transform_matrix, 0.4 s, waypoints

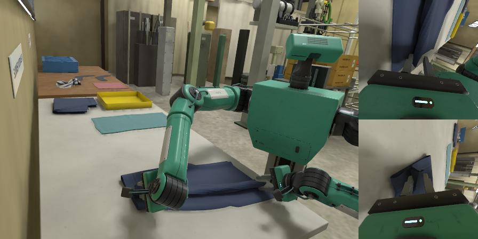R 693 -244 39, -31 -79 -53, -20 -49 85, 28. L 345 20 34, -32 -79 -53, -20 -49 85, 28. Base. Camera 1154 234 513, -75 -58 -32, -63 77 9
right matrix: 0.930 -0.199 -0.309 0.693 -0.367 -0.494 -0.788 -0.244 0.005 0.846 -0.533 0.039; gripper: 0.028
left matrix: 0.927 -0.197 -0.319 0.345 -0.375 -0.492 -0.786 0.020 -0.002 0.848 -0.530 0.034; gripper: 0.028
base: 0.000 0.000 0.000

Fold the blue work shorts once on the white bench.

right matrix: 0.930 -0.210 -0.303 0.705 -0.369 -0.531 -0.763 -0.215 -0.001 0.821 -0.571 0.047
left matrix: 0.927 -0.211 -0.310 0.357 -0.375 -0.525 -0.764 0.048 -0.002 0.825 -0.565 0.042
